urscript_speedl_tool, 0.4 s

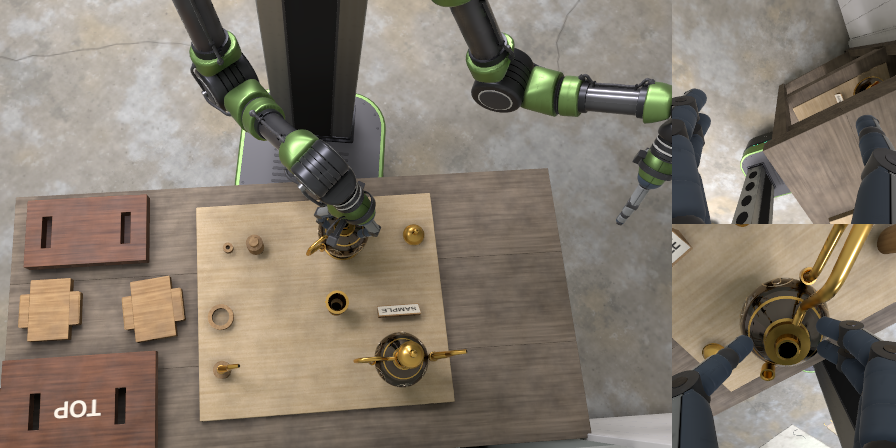R 52 1231 337, -6 100 -4, -92 -4 39, 56, tips 0 -36 145, 12 36 147, -12 37 147. L 649 1226 419, 11 99 -6, -49 0 -87, 126, tips 0 75 145, 12 -74 147, -12 -74 147. Base. Camera 1388, 3 96 27, 100 -3 0

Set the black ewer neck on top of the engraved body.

speedl(in_tool([0.002, 0.001, -0.026, 0.00, 0.00, 0.00]), a=5) # right
rq_move(132) # right
set_thumb([0.000, 0.000, 0.000]) # right
set_index([0.000, 0.000, 0.000]) # right
set_middle([0.000, 0.000, 0.000]) # right
speedl(in_tool([0.000, 0.000, 0.000, 0.00, 0.00, 0.00]), a=5) # left
rq_move(0) # left
set_thumb([0.000, 0.000, 0.000]) # left
set_index([0.000, 0.000, 0.000]) # left
set_middle([0.000, 0.000, 0.000]) # left
set_base([0.000, 0.000, 0.000])
